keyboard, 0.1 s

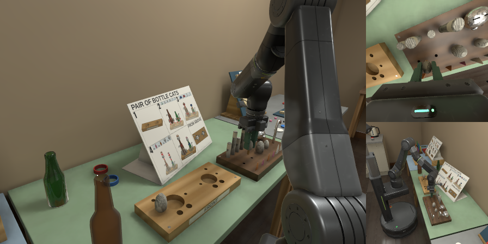R 281 387 802, 0 100 0, 85 0 52, 23. Base. Camera 483, 2 35 94, 100 -5 0

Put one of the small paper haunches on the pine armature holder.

> a18 r2 s15 x5
